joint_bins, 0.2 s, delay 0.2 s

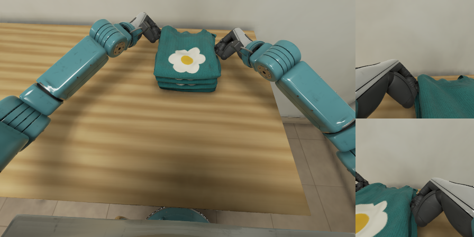R joints 56 33 -45 103 23 -49 80, 662 -96 872, 35 64 -68, 94 -25 24, 0, tips 21 44 80, 18 46 124, 6 43 74. L joints 65 26 -49 82 27 -39 74, 734 88 873, 37 -64 -67, -93 -26 -26, 0, tips 21 -44 81, 17 -48 125, 6 -44 74. Torso joints 185. Base. Camera 190 3 1221, 51 2 -86, 5 -100 0

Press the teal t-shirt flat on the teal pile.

129 130 129 129 130 127 127 0 128 128 128 128 128 128 128 128 128 129 129 128 129 130 127 127 0 128 128 128 128 128 128 128 128 128 128 128 128 128
